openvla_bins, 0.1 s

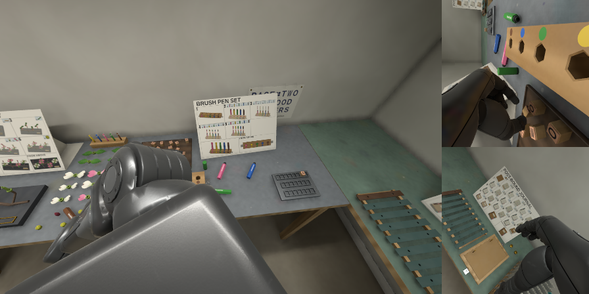R 605 255 28, 0 66 75, 84 -41 36, 96, tips 15 -12 123, 21 106 124, 4 106 125, -13 107 122, -28 104 102. L -202 69 771, 19 5 98, -96 -21 19, 11, tips 15 -28 124, 15 -66 125, 7 -43 74, -10 -41 66, -22 -39 59. Base. Head 57 48. Camera 671, 0 -66 -75

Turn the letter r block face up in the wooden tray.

128 128 128 128 128 128 255 128 128 128 128 128 128 128 128 128 128 128 128 128 128 128 129 128 128 128 128 128 30 128 128 128 128 128 128 128 128 128 128 128 128 128 128 128 128 128 128 128 128
